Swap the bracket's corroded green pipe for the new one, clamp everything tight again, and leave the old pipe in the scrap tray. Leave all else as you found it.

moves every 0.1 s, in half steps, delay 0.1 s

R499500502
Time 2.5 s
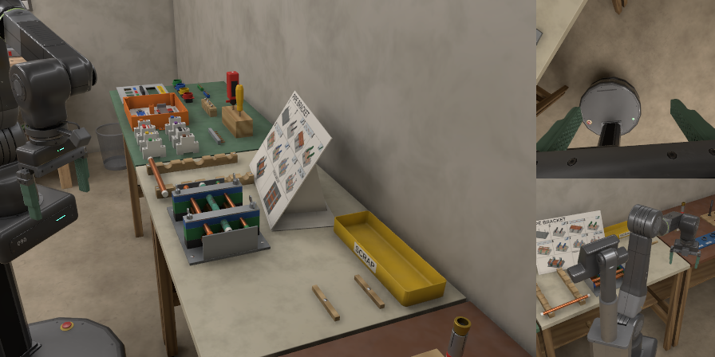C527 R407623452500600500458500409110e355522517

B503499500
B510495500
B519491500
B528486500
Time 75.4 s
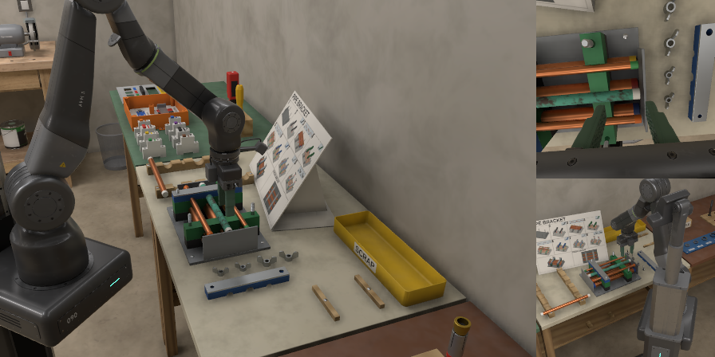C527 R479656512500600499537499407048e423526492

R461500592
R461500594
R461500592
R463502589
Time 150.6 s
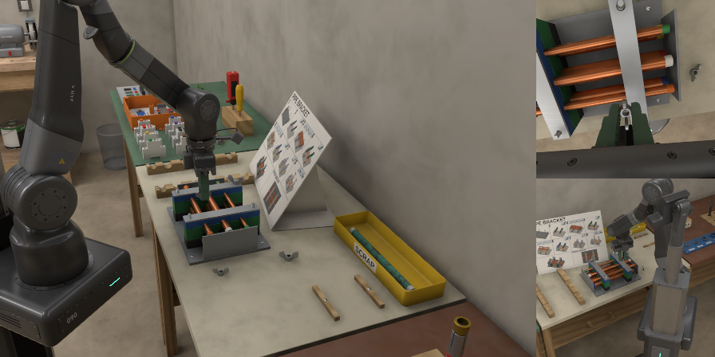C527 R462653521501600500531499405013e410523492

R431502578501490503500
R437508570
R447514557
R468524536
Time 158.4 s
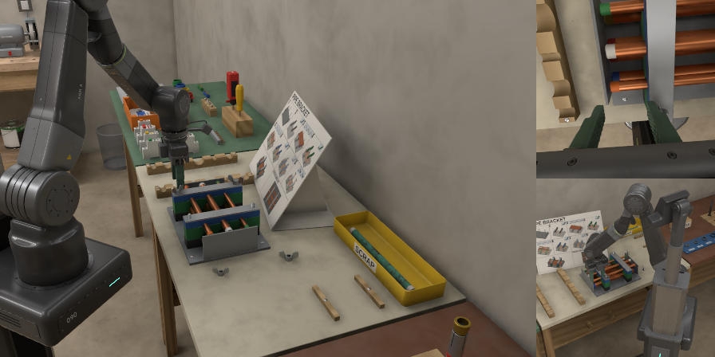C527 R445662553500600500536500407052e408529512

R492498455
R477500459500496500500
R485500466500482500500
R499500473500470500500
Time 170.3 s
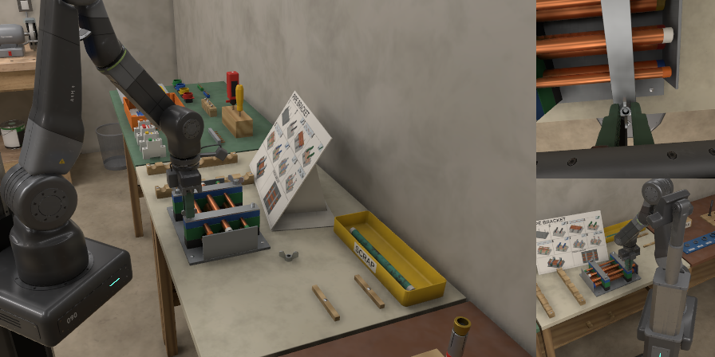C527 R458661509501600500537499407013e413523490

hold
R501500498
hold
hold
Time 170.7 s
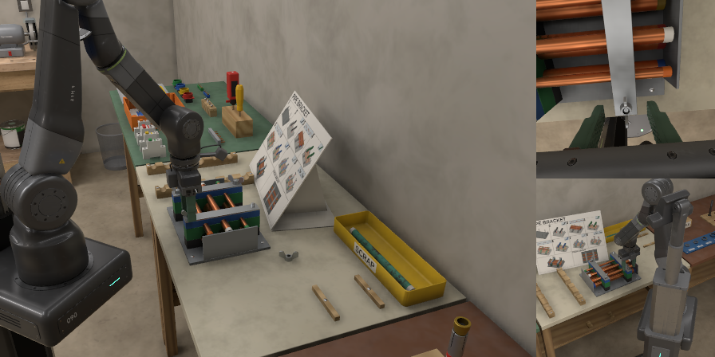C527 R458661509501600500537499407052e413523490

R497498503
R494498513
R482500516
R464500507
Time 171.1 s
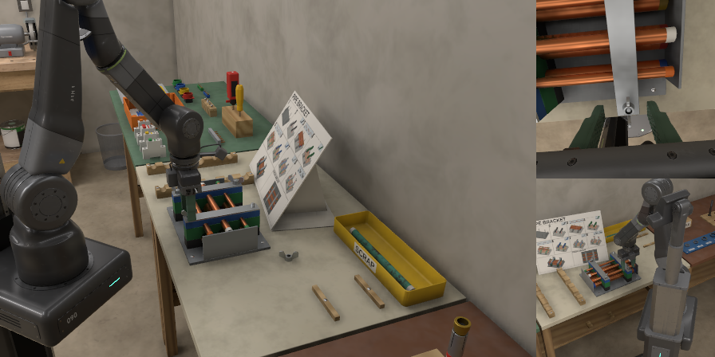C527 R457661511501600500537499407052e412523491

R458500509
R468500527502500501500
R490500540
R516498541
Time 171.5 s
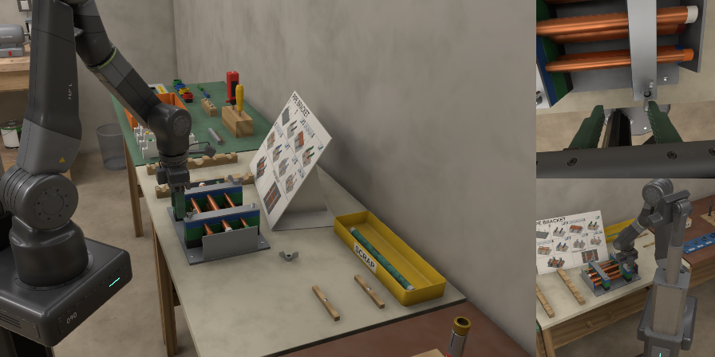C527 R450661515500600500537500407052e409523493

R537498530
R547500513
R545500492
R533500467
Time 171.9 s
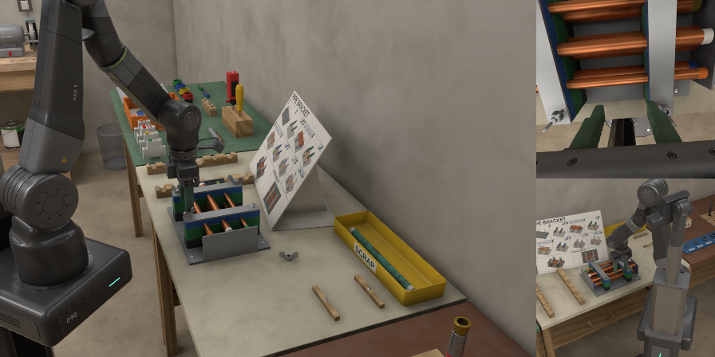C527 R456661520500600500537500407052e413525496

R509500456
R484500455
R462500467
R451500482
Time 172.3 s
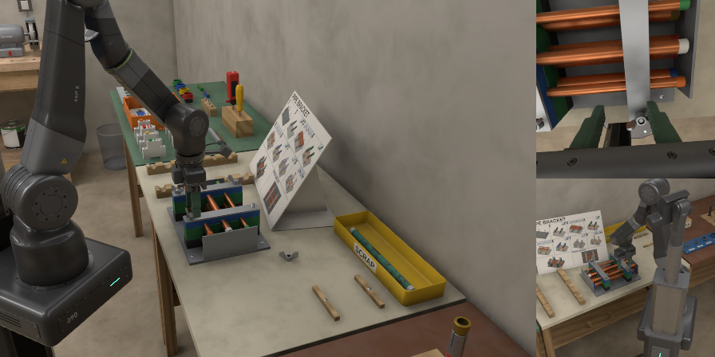C527 R458662512500600501537500407052e413524492

R454500505
R467500529
R490500541
R516500541
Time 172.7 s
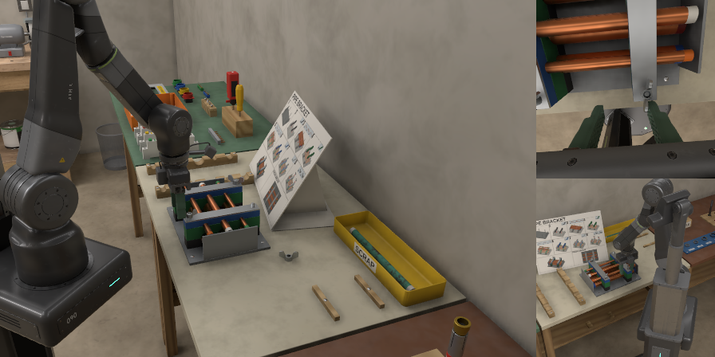C527 R450662515500600500537500407052e409523493

R537500530
R547500513
R544500492
R531500466
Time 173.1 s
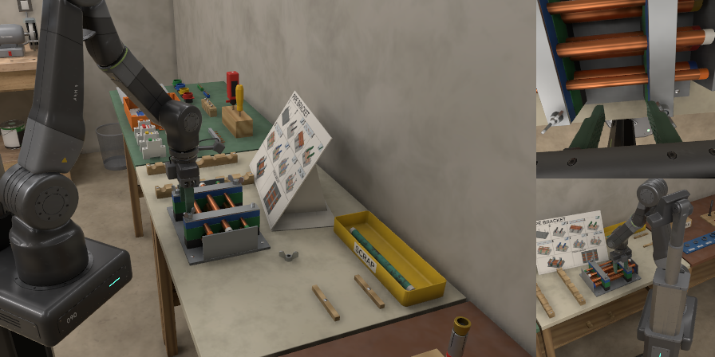C527 R458662520500600500537500407052e415525496

R509498456
R484498457
R464500468
R451500482
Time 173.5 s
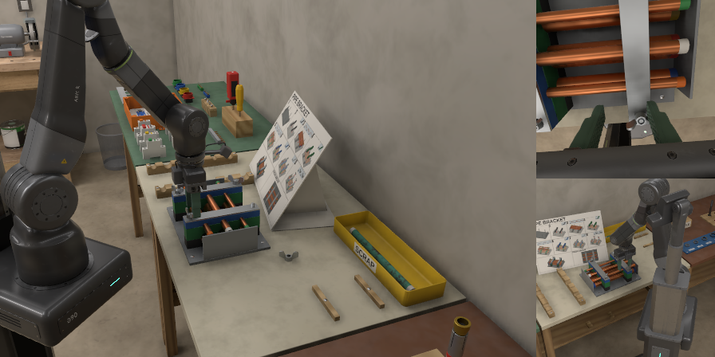C527 R458662513500600501537500407052e413524492

R453500502
R465500528
R490500541
R516500541
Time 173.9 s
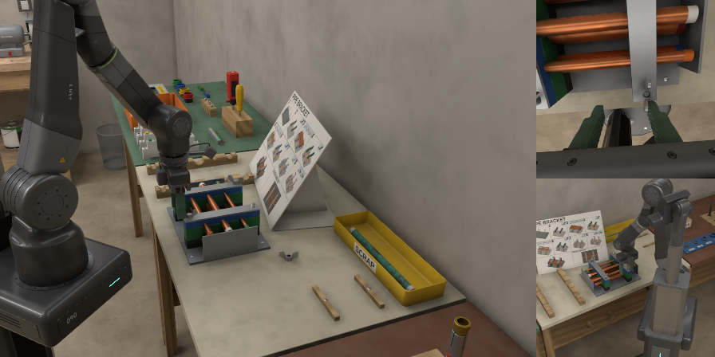C527 R450662515500600500537500407053e410523493

R537500530
R547500513
R545500492
R531500466
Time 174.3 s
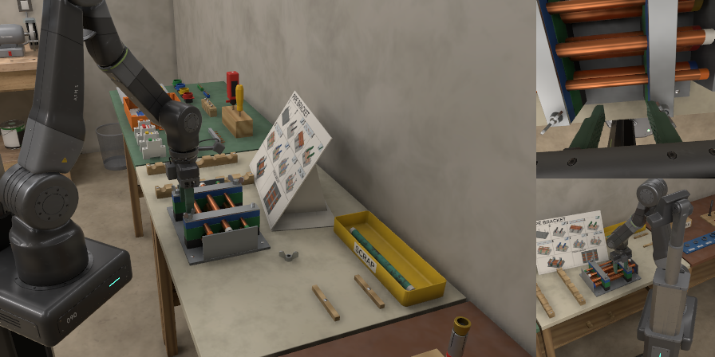C527 R458662520500600500537500407052e415525496

R508498455
R483498457
R464500468
R451500482
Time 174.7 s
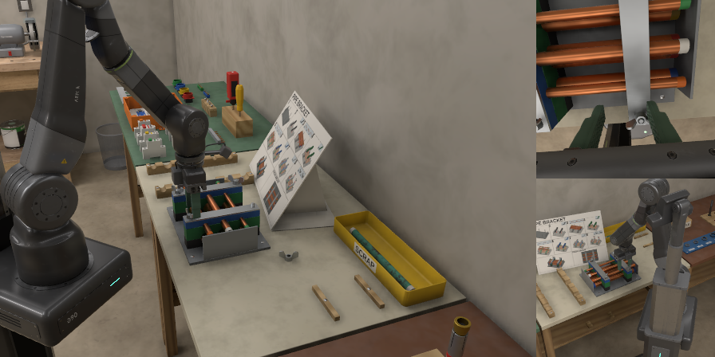C527 R458662512500600501537500407052e413524492

R454500505
R467500529
R490500541
R515500540
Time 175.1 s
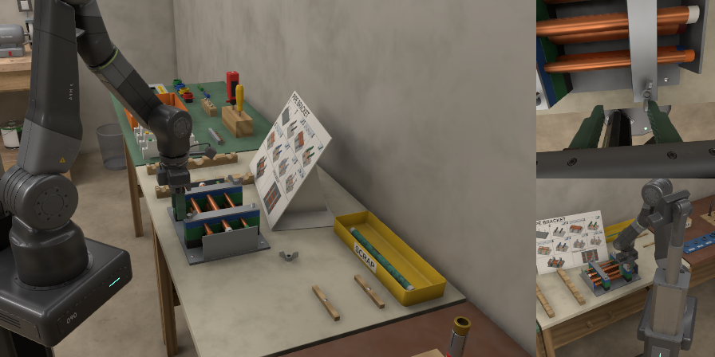C527 R450662514500600500537500407053e410523492

R535500529
R549500514
R545500492
R531500466
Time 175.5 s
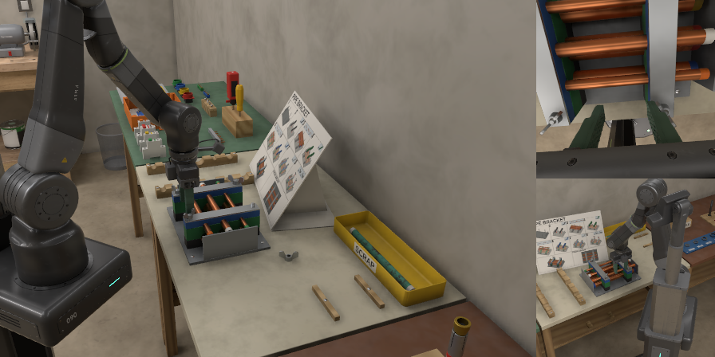C527 R456662520500600500537500407052e414525496

R508500455
R484500457
R477500463498490499500
R489500466498476499500
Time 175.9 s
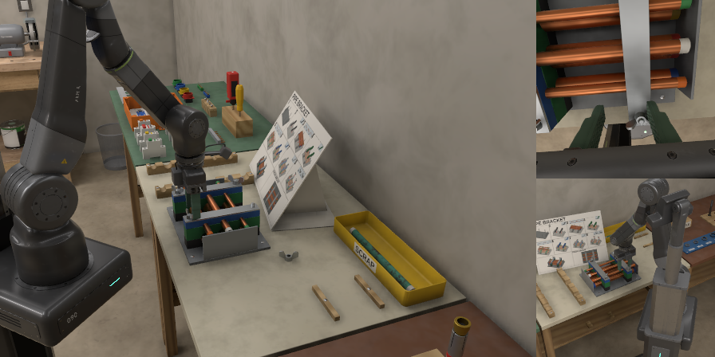C527 R458662512500600500538500408052e414524492

R502500477500468500500
R504500491500464500500
R501498498500472500500
R498498499
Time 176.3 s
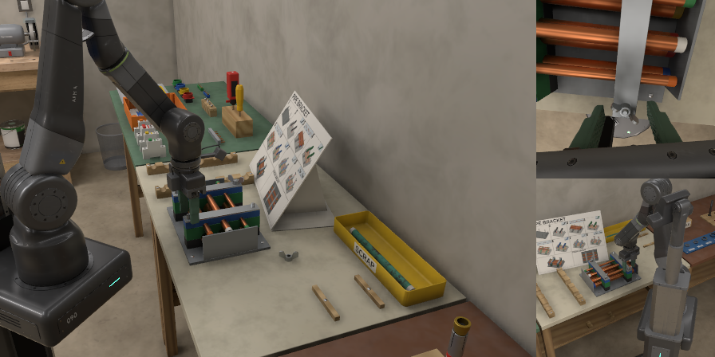C527 R458663508500600500557500418052e415524491

R499500497500498500500
R499500497500500500460
R500498500500500500460
R500498500500500500460
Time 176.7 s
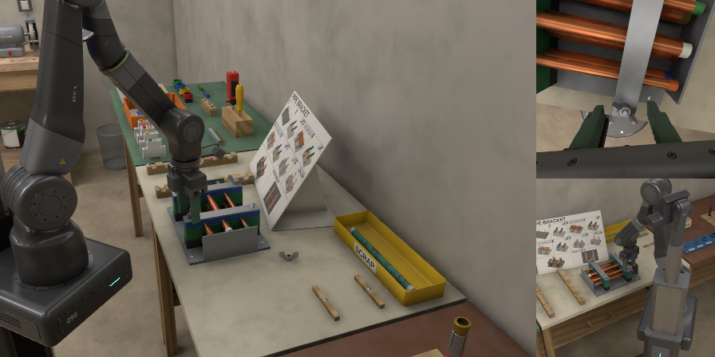C527 R458662509500600500561500421048e415524491

R499500497500500500460
R499500497500500500473
hold
hold
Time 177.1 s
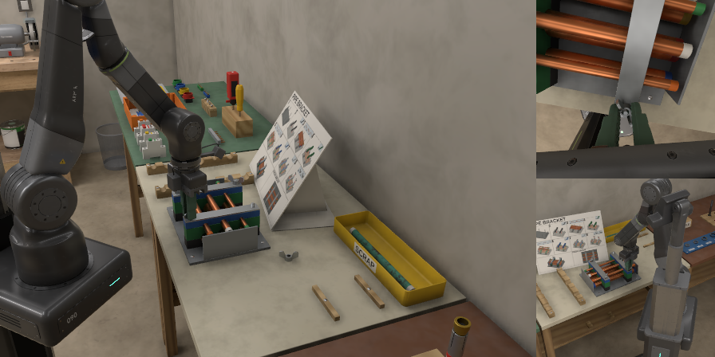C527 R458663509500600500562500421013e415524491

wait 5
R502500496
hold
hold
R502500496500528500500
R502500496500554500500
R502500496500562500500
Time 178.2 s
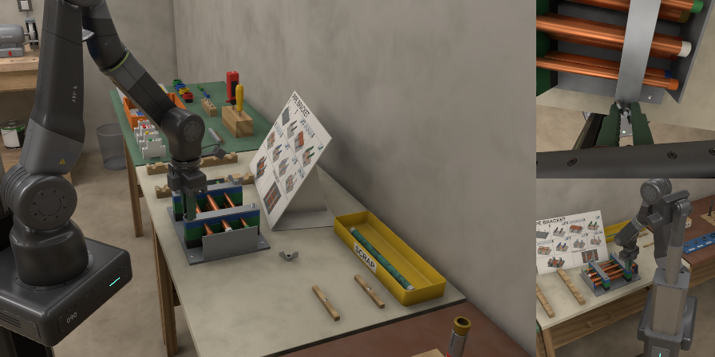C527 R458663509500600500550500413012e415524491

R502500496500564500500
R502500496500564500500
R502500496500564500500
R502500496500564500500
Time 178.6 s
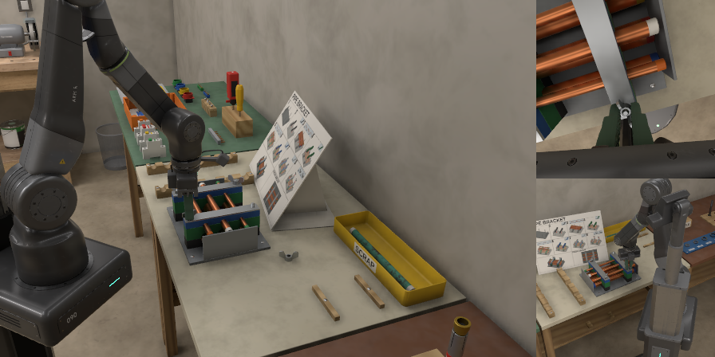C527 R458663509500600500510500401012e415524491

R502500496500564500500
R502500496500564500500
R502500496500564500500
R502500496498566499500
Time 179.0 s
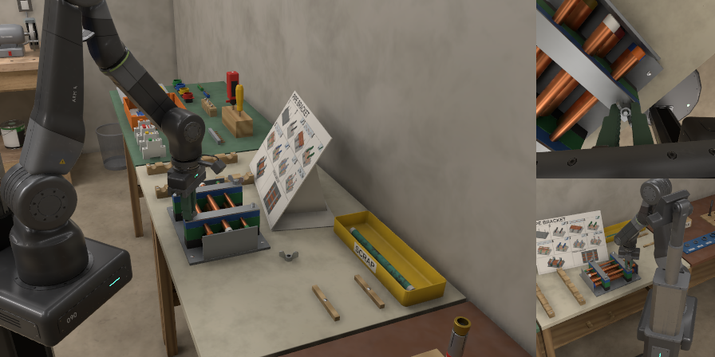C527 R458663509500600500458500409012e415524491

R502500496498564499500
R502500496500550500500
R502500496501534498500
R499500497500494500500
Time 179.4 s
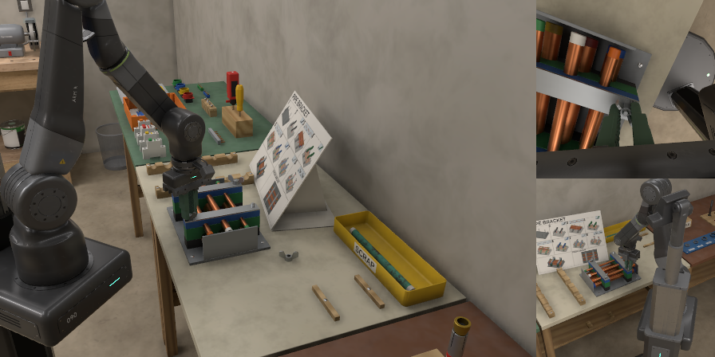C527 R458663509500600500429500429013e415524491

hold
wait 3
R499500497500500500523
hold
hold
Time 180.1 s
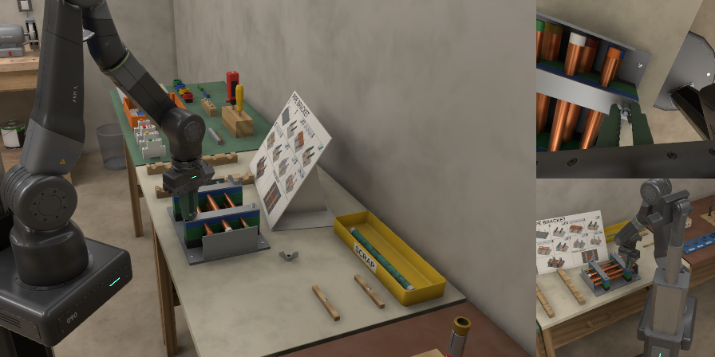C527 R458663509499600500431499428012e415524491

hold
hold
hold
R501496498
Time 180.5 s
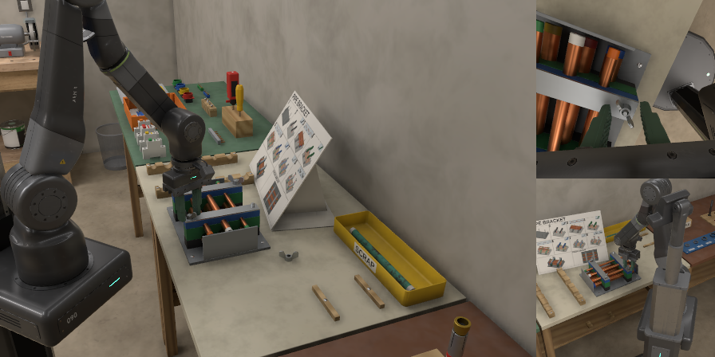C527 R458663508499600500431499428035e415524491

R501486498
R501476498
R505466498
R518464495500498500507
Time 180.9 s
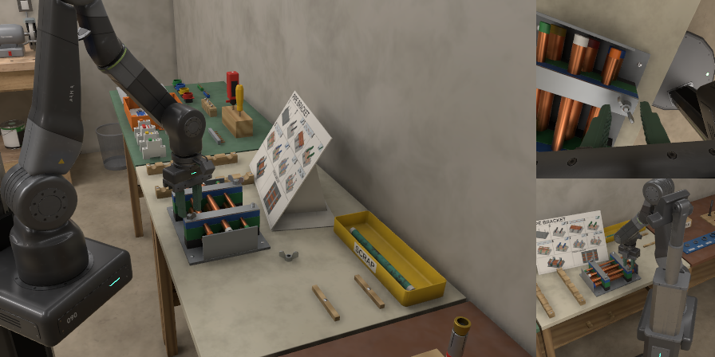C527 R459658508499600500431499428035e411522488

R544474492500492500500
R570488486500482500500
R589496484500472500500
R596498483500466500500
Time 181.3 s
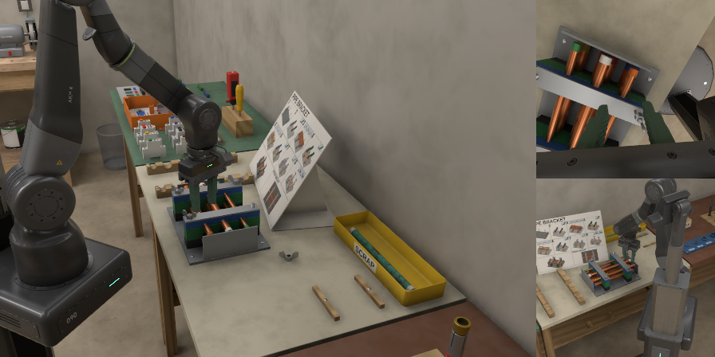C527 R473654506499600500441500419042e417524488

R596500483501462498500
R597500481501462498500
R599500482498462499500
R598500484498462499500
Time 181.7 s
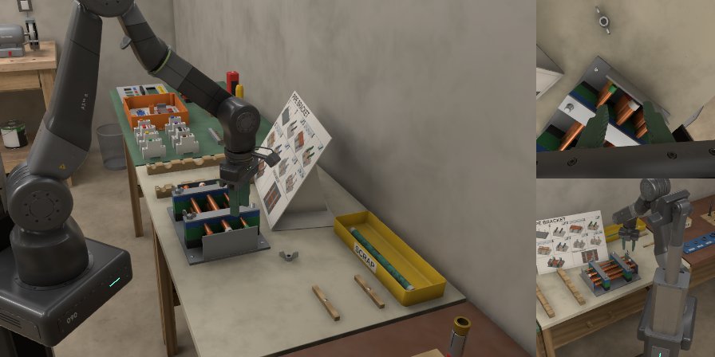C527 R495654502499600500467500406042e432529489

R593506484501462498500
R587516483501462498500
R573532485501468498500
R555548490501478498500
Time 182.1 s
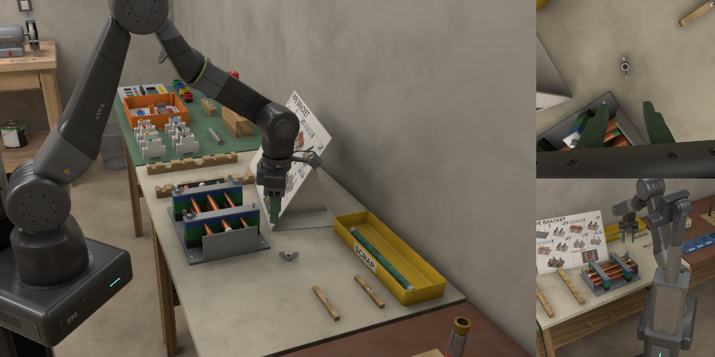C527 R515658499499600500494500400042e446537490

R534560494501488498500
R518564495
R505552498
R498534499
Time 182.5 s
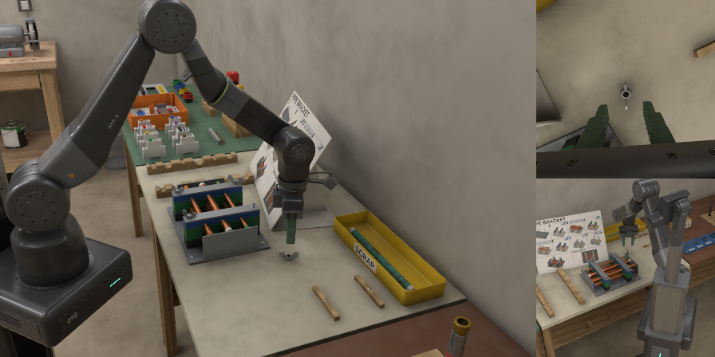C527 R520672498500600501500501400042e457546492

R496514500
hold
R498498499
hold
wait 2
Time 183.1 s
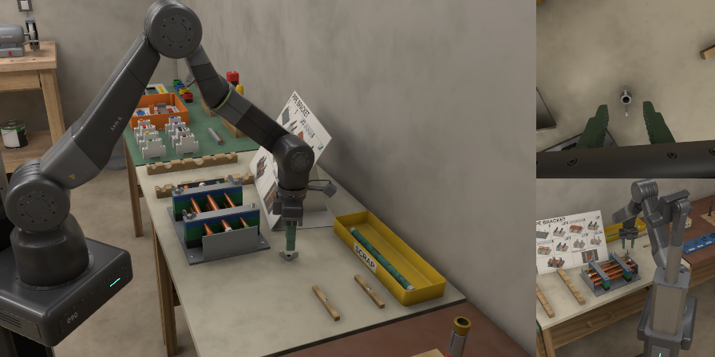C527 R520674498500600501499501400042e458547493

hold
R496496500
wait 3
R498506499498504499492
R496516498498508499500
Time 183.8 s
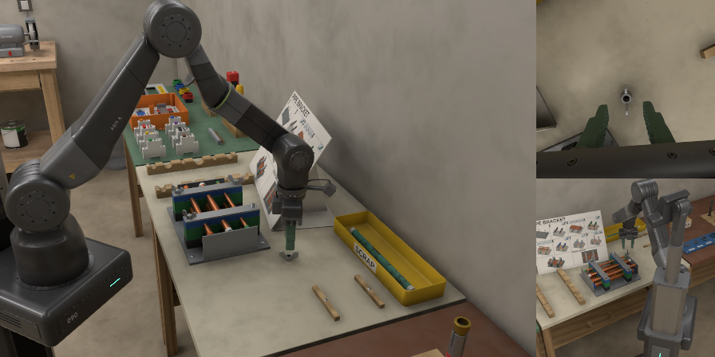C527 R520674498500600501499501400042e457546493

R496530498
R496540498
R498536499
R496526498
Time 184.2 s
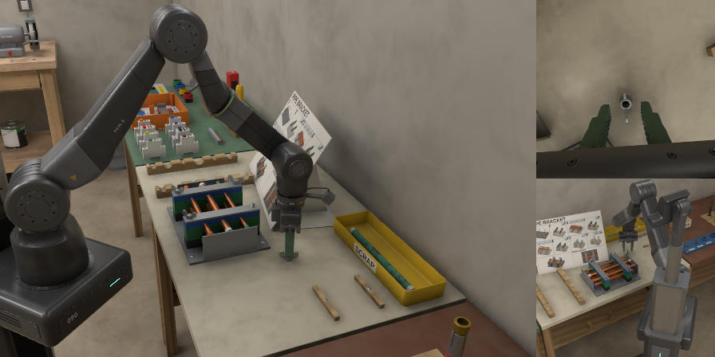C527 R519681498500600500496500400034e462551494

R498516499
R498510499
hold
hold
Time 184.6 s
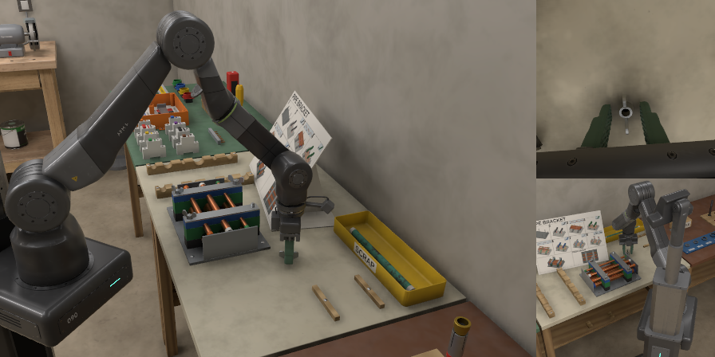C527 R520685498500600500496500400034e463552495

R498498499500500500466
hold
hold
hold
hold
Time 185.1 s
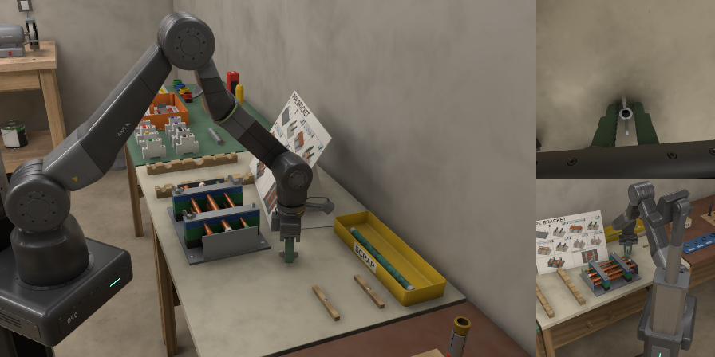C527 R520685498500600500496500400018e463553495

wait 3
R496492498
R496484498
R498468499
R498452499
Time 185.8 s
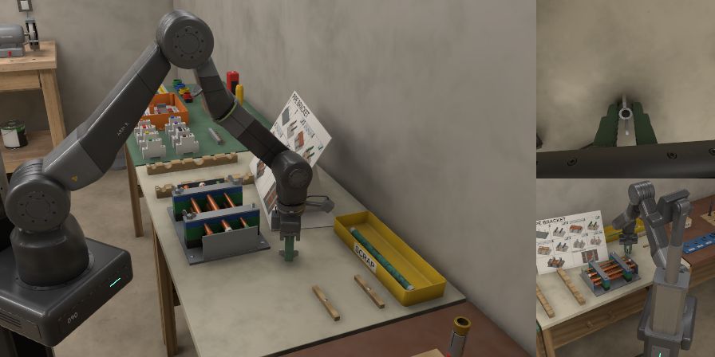C527 R519683498500600500496500400017e461550494

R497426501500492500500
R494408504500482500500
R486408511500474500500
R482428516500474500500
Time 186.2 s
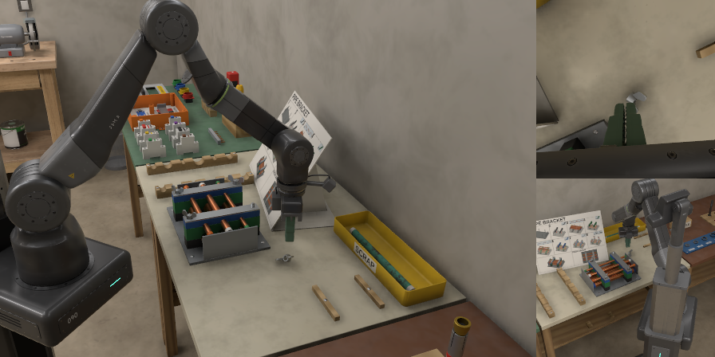C527 R519666499500600500505500400000e451541491

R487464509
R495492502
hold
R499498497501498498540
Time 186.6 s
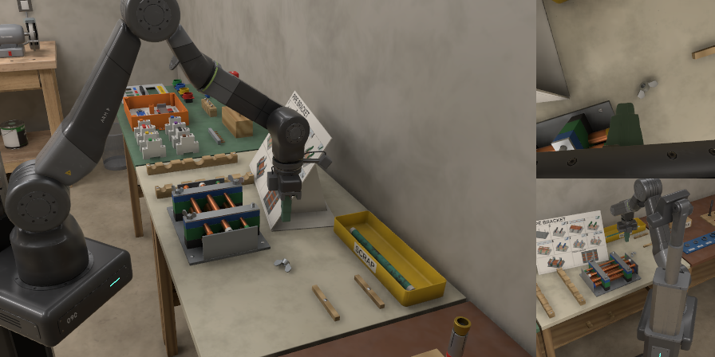C527 R517659501500600500514500401000e448539491

R499500493503488488540
R501504489505478476540
R500508485510468465540
R501508483513462462532
